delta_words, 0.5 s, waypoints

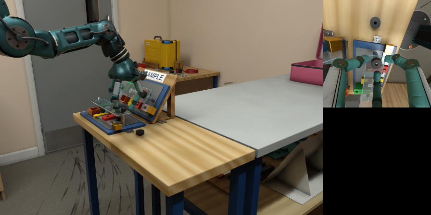R -135 266 887, -10 99 -3, -96 -11 -27, 43, tips 0 -30 152, 25 15 152, -26 15 152. Base. Camera 1192, 0 29 96, 100 1 0

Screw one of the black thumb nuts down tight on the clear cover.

R right 2 ccw 18 close 1t500500500i499500500m500500500 B500500500
